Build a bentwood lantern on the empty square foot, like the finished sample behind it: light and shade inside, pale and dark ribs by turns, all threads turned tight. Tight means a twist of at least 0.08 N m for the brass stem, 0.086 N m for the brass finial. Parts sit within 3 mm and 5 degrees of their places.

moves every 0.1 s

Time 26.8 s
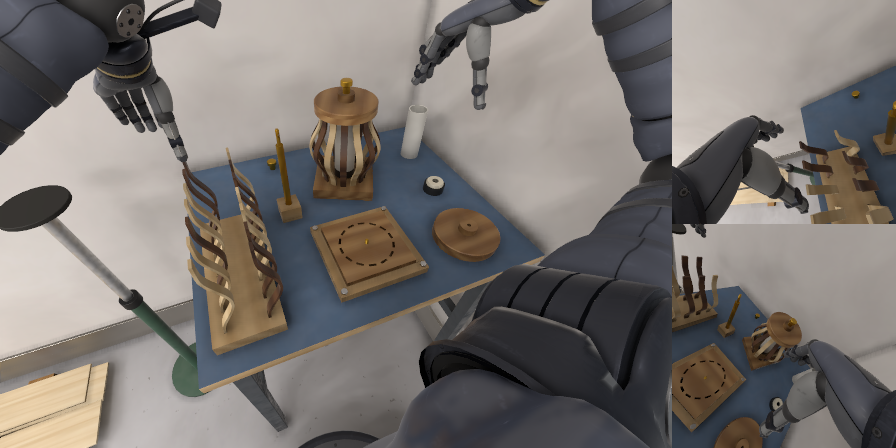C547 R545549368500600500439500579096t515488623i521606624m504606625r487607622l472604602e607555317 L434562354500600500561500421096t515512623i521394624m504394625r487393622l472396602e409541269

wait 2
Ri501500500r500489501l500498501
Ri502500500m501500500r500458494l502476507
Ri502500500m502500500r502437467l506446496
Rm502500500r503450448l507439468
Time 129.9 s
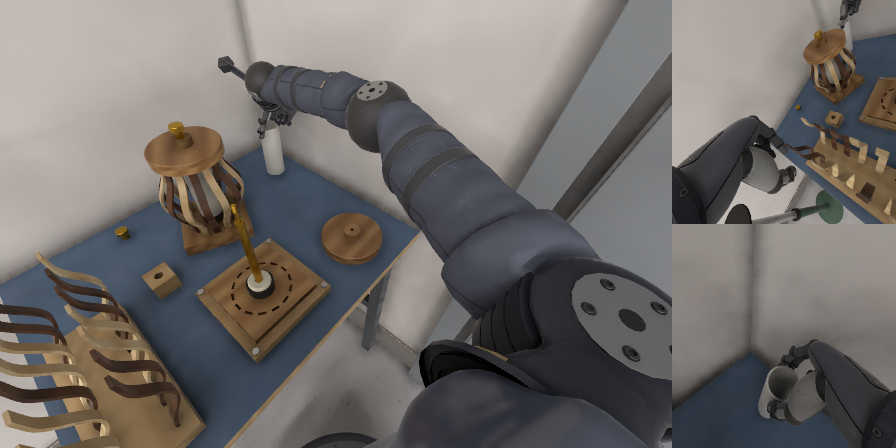C547 R455604437466593515540500592048t515513624i524575625m507577625r490541559l479540554e516550346 L391565285500600500532500405011t515471624i515435625m506456574r490460566l478461560e369550194

R501467489i499495499r500501499l500501499
R502467479
R503470468e531468503
R503473461e531468500
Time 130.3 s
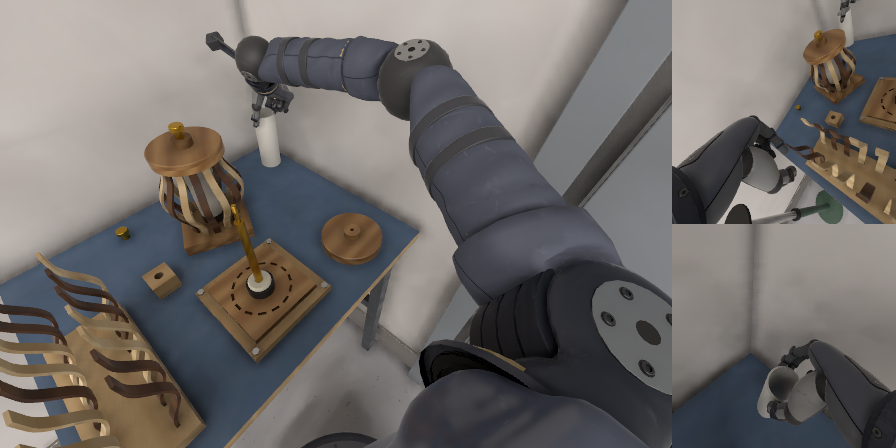C547 R455589426466593516540499592048t515513624i524574625m507577625r490542558l478541553e526539348 L391565285500600500532500405011t515471624i515435625m506456574r490460566l478461560e369550194

R503474459
R503474459
R503474459
R503474460
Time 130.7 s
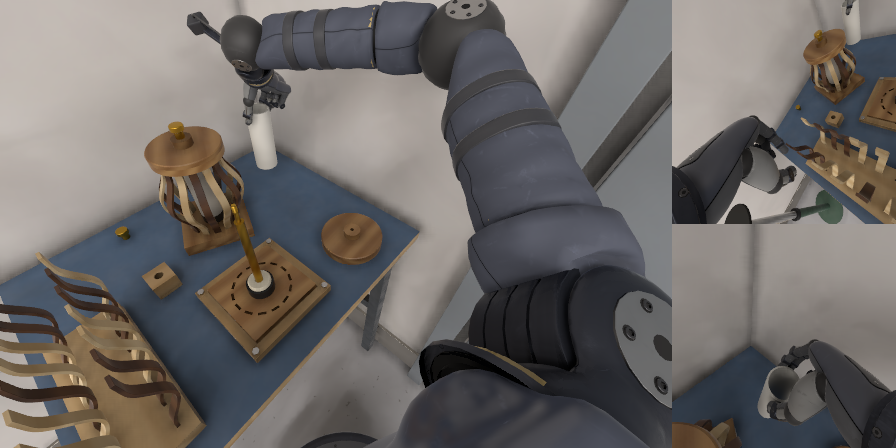C547 R457578408466593516540499592048t515513624i524574625m507577625r490542558l478541553e537528347 L391565285500600500532500405011t515471624i515435625m506456574r490460566l478461560e369550194

R503474460
R503474460
R502474459
R502474459
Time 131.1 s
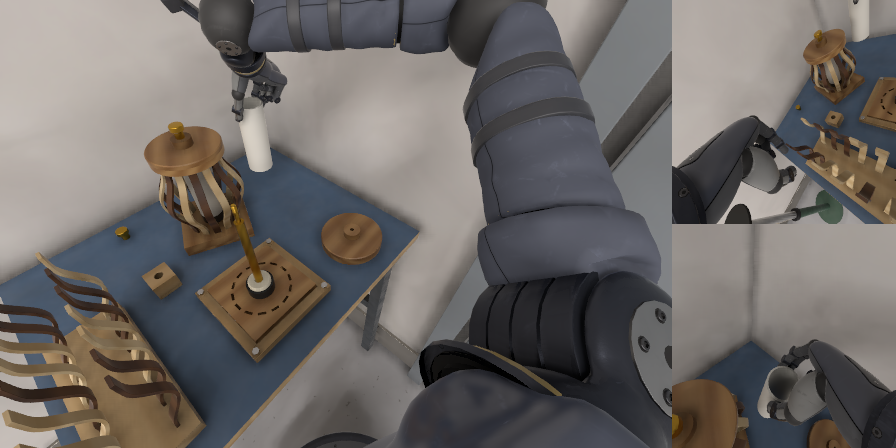C547 R458567390466593516540499592048t515513624i524574625m507577625r490542558l478541553e543521344 L391565285500600500532500405011t515471624i515435625m506456574r490460566l478461560e369550194

R503475459
R503475459
R503476459
R502476458e502481490
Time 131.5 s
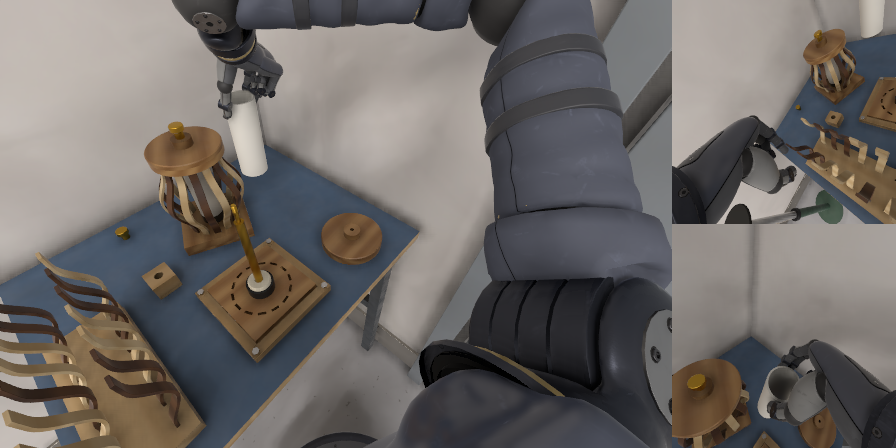C547 R459556373466593516540499592048t515513624i524574625m507577625r490542558l478541553e546514341 L391565285500600500532500405011t515471624i515435625m506456574r490460566l478461560e369550194

R502476458
R502476458
R502476458
R502476458
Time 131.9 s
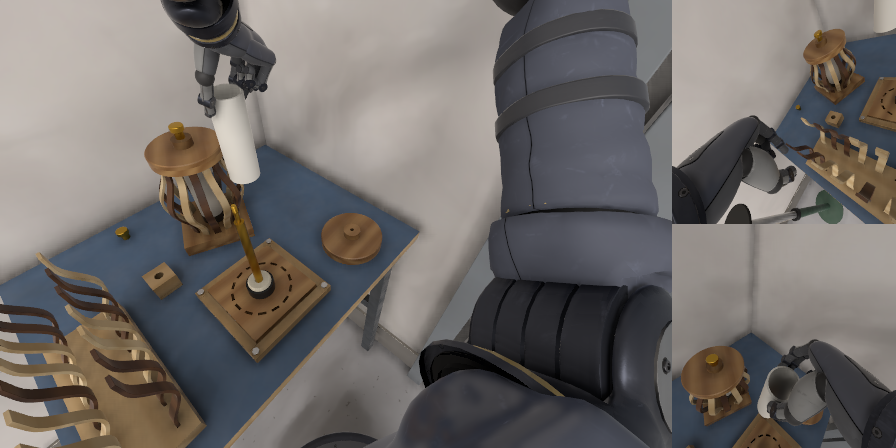C547 R460547357466593516540499592048t515513624i524574625m507577625r490542558l478541553e546506336 L391565285500600500532500405011t515471624i515435625m506456574r490460566l478461560e369550194

R502476459
R502475461t499508500i499496500r499501499e497477482
R502476464e499473476
R502479467e498478479
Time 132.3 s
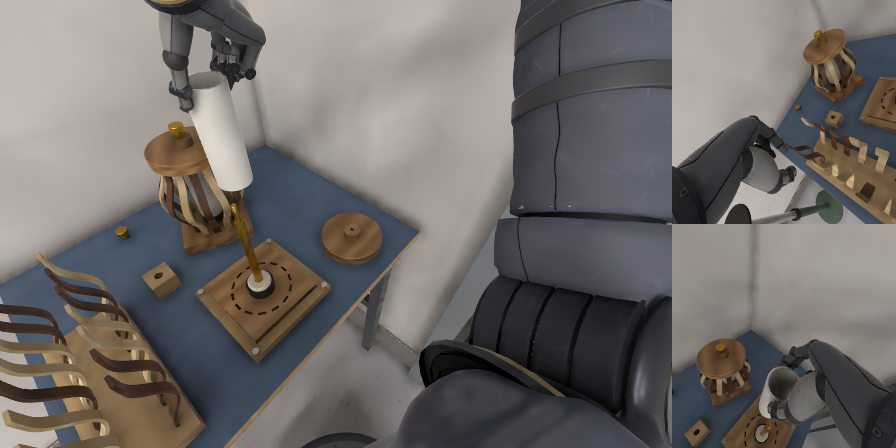C547 R462535338466593516540499592048t514513624i523574626m507577625r490542557l478542553e545496329 L391564285500600500532500405011t515471624i515435625m506456574r490460566l478461560e369550194

R502483471e497485486
R501493479
R501506488
R500512495t502508499i500496499
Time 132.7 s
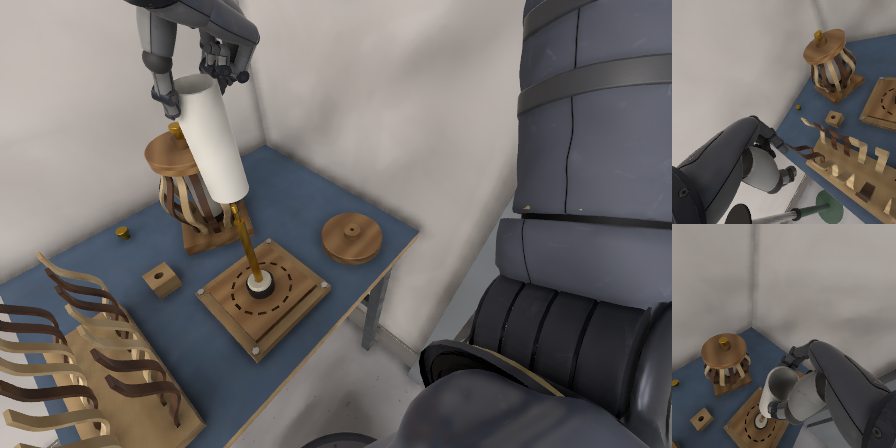C547 R462535330466593515540500592048t514513625i523574626m507577625r490542557l478542553e544493325 L391565285500600500532500405011t515471624i515435625m506456574r490460566l478461560e369550194

R500512499
R500508500
hold
R500501500
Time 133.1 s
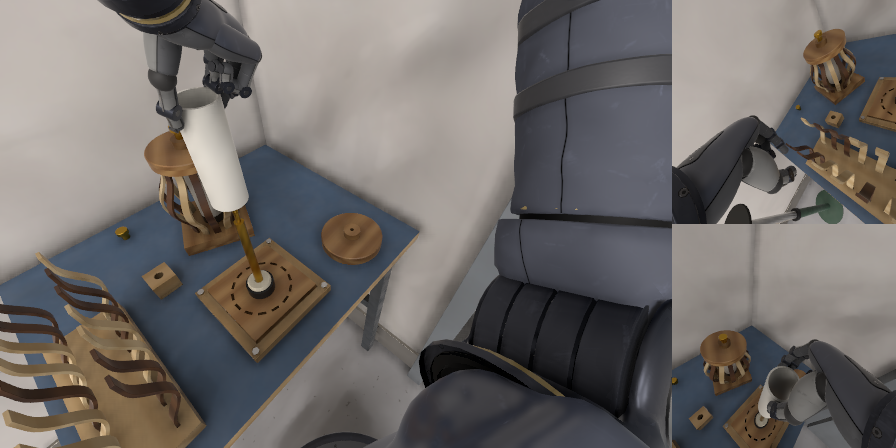C547 R462538330466593515540500592048t515513624i524574625m507577625r490542557l478542553e544493326 L391565285500600500532500405011t515471624i515435625m506456574r490460566l478461560e369550194

hold
hold
hold
R500512499500500499500
R499526499500500498500
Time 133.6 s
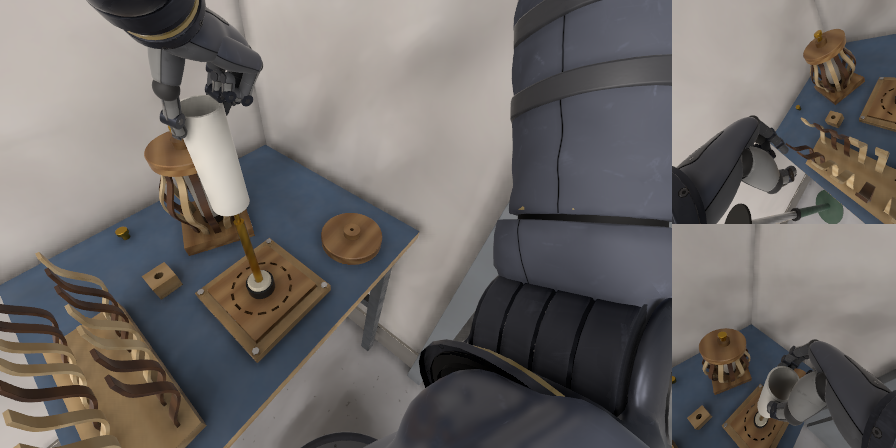C547 R462542330467593515540499592048t515513624i524574625m507577625r490542557l478542553e543494327 L391565285500600500532500405011t515471624i515435625m506456574r490460566l478461560e369550194

R498536500
R499542501500500499500e490508508
R500544500e490509508
R501544499e488512509
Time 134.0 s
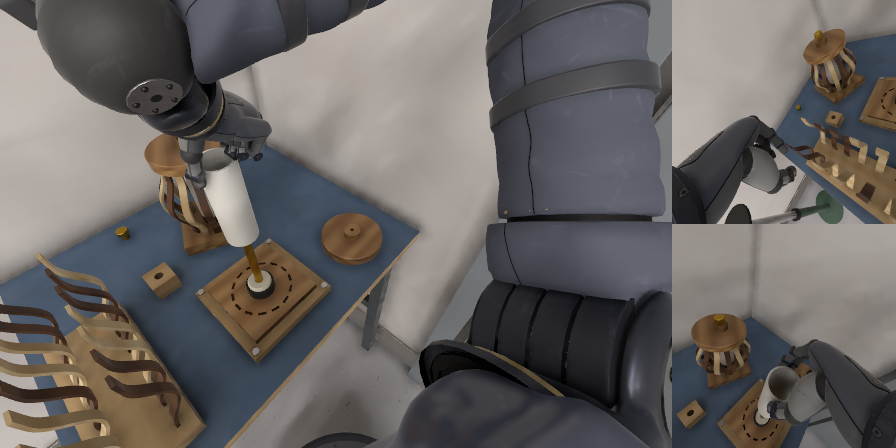C547 R461560330468594515540499592048t515513624i524574625m507577625r490542557l478542553e538498330 L391565285500600500532500405011t515471624i515435625m506456574r490460566l478461560e369550194

R501544499e486514510
R500544500e484515510
R500543500e483516510
R501541500e483516509
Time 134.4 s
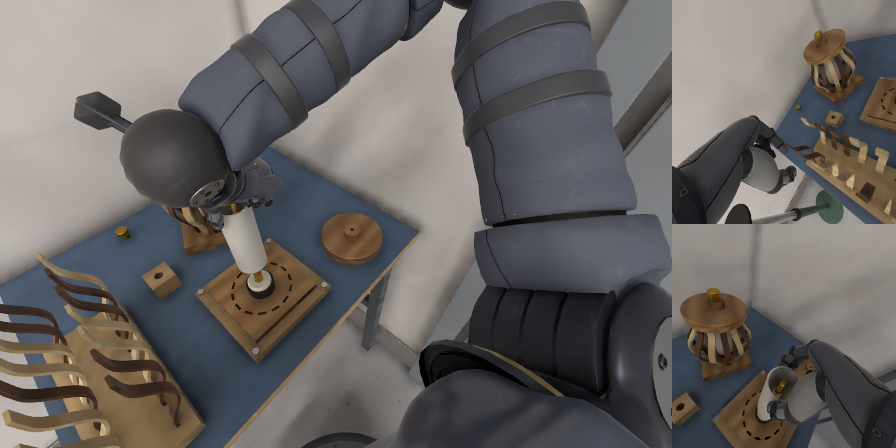C547 R461579330468594515540499592048t515513624i524574625m507577625r490542557l478542553e532504335 L391565285500600500532500405011t515471624i515435625m506456574r490460566l478461560e369550194

R501533500
R501525500
R500518500
R500514499
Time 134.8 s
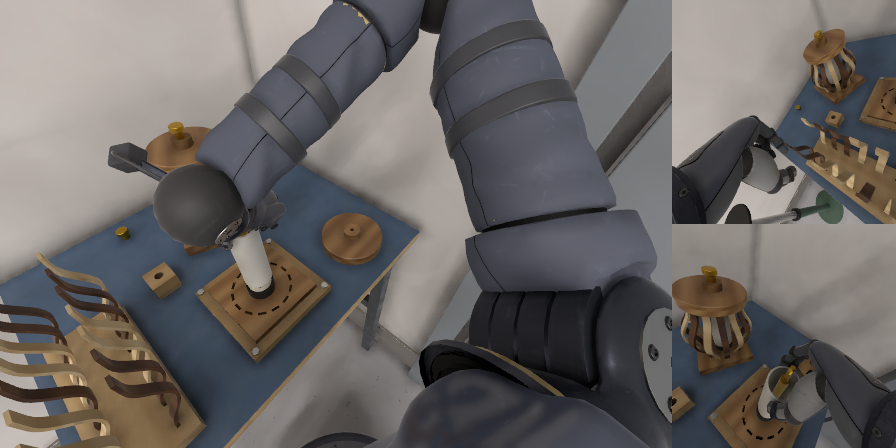C547 R461590330468594515540499592048t515513624i524574625m507577625r490542557l478542553e526510337 L391565285500600500532500405011t515471624i515435625m506456574r490460566l478461560e369550194

R500511499
R500508500
R500504500
hold
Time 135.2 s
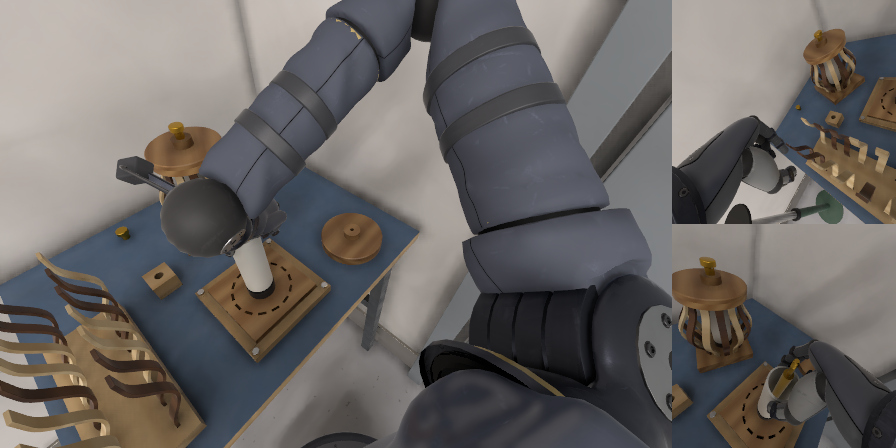C547 R461593330468594515540499592048t515513624i524574625m507577625r490542557l478542553e525512338 L391565285500600500532500405011t515471624i515435625m506456574r490460566l478461560e369550194

hold
R501502500
R501504500
R500503500
R500501500
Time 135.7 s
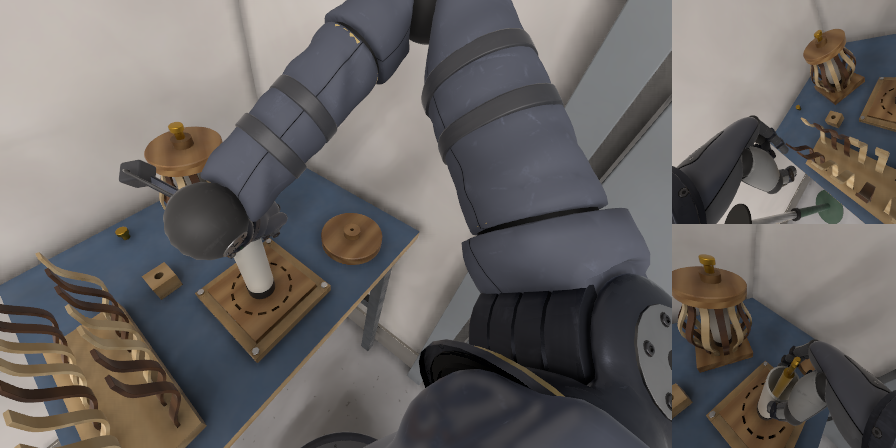C547 R461594330468594515540499592048t515513624i524574625m507577625r490542557l478542553e524513338 L391565285500600500532500405011t515471624i515435625m506456574r490460566l478461560e369550194

hold
Rt499508500
Rt499506500i500497500m500497500
Rt500502500i500499500m500499500
Rt500499500i500501500m500501500
Rt500498500i500502500m500502500
R500499500t500497500i500503500m500503500
R500488500t500496500i500504500m500504500
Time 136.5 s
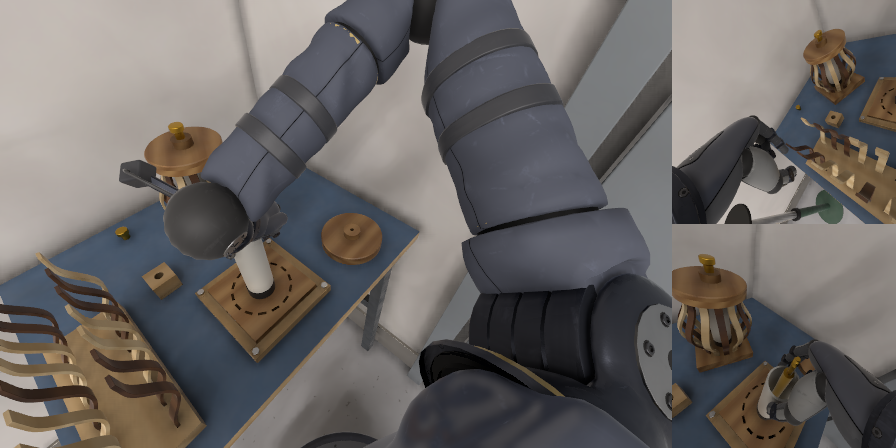C547 R462594330468594515540499592052t515511624i524577626m507579625r490542557l478542553e524513339 L391565285500600500532500405011t515471624i515435625m506456574r490460566l478461560e369550194

R500475500t500490500i500513500m500511500r500498503l500499502
R500465500t500493500r501498504l501497503
R500460500t500496500r501497504l501498503e517480490
R500455500r500500505l500500502e518479488
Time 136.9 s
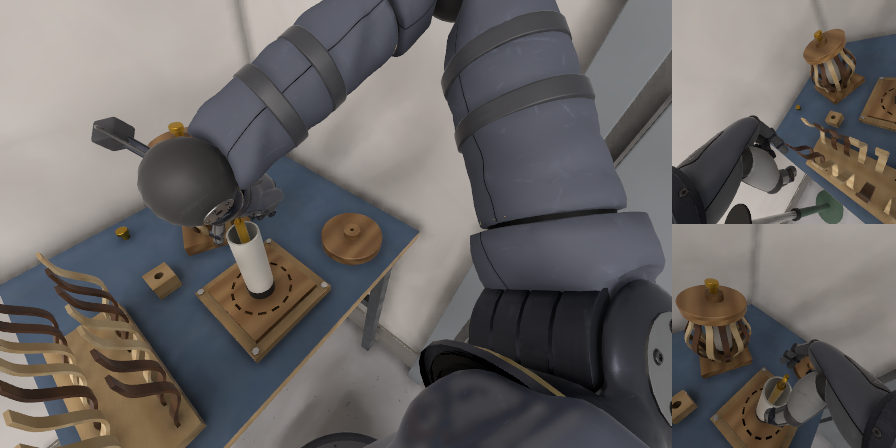C547 R461580330468594515540499592072t515503625i524589626m507590625r490540561l479539555e530506336 L391565285500600500532500405011t515471624i515435625m506456574r490460566l478461560e369550194

R500454503l500500502e519483489
R502461514499501498500r500501503l501499502
R504470527498502496500r500500502l501499503
R505477540497503494500
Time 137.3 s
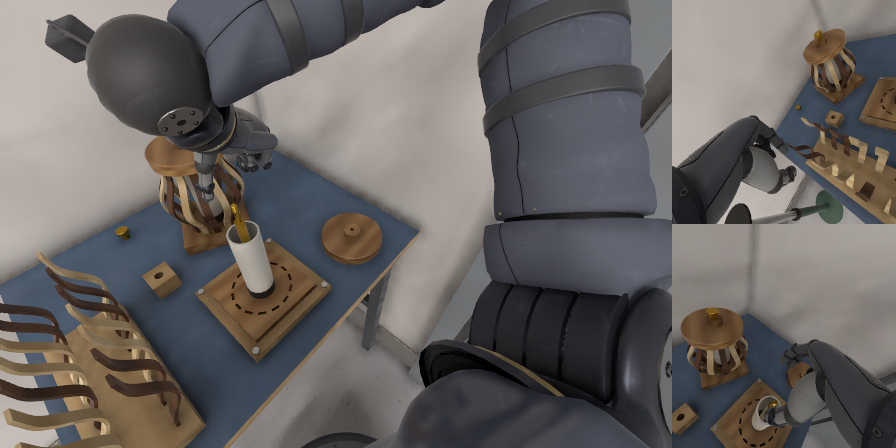C547 R462564334470594514541499591072t515503625i524590626m507590625r490540565l479539558e539501333 L391565285500600500532500405011t515471624i515435625m506456574r490460566l478461560e369550195

R505481548497504493500
R505483551496504492500t500501500
R506484551496504492500
R506485552496504492500
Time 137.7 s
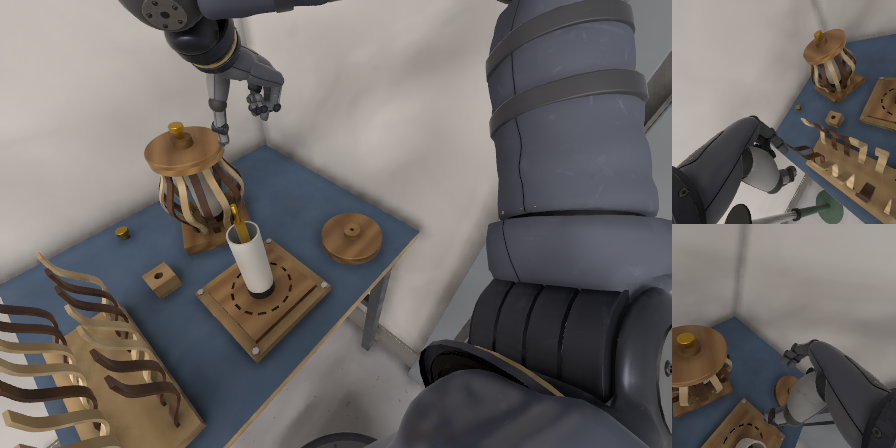C547 R465555358483598509546500589072t515503625i524590626m507590625r490540566l479539559e542504335 L391565285500600500532500405011t515471624i515435625m506456574r490460566l478461560e369550194

R506486552496504492500e490502501
R506487552496504492500
R505487550497504492500
R504489542497503493500
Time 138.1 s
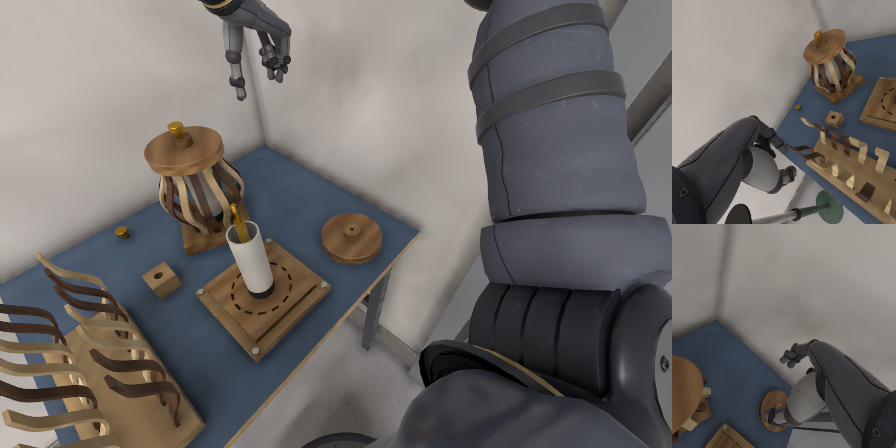C547 R468550377494600503551501586072t515503625i524590626m507590625r490540566l479539559e536505336 L391564285500600500532500405011t515471624i515435625m506456574r490460566l478461560e369550194

R503491531498502495500
R502494516
R501498505501501499500
hold
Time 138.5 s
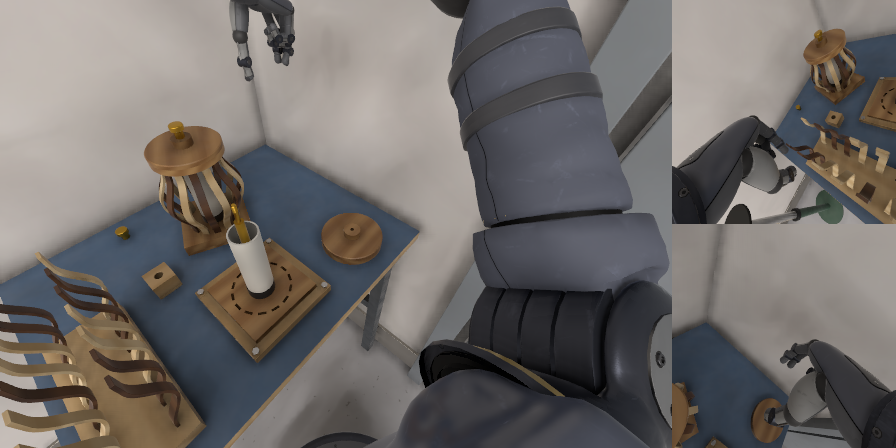C547 R470546388500600499553501585072t515503625i524590626m507590625r490540566l479539559e531506336 L391564285500600500532500405011t515471624i515435625m506456574r490460566l478461560e370550194

R499500499
hold
hold
hold
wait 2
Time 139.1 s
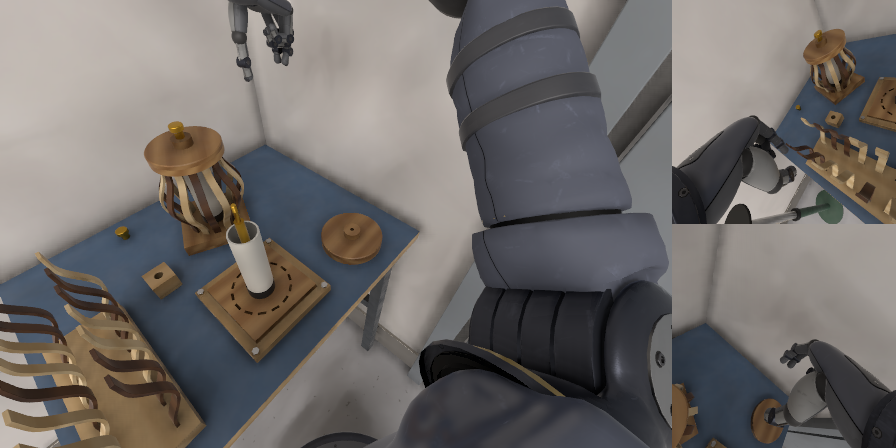C547 R470546388500600500554500584072t515503625i524590626m507590625r490540566l479539559e531506336 L391564285500600500532500405011t515471624i515435625m506456574r490460566l478461560e369550194

R499500500 B498500495
B492500481
R502499500 B484501463
L504498500 B479501451
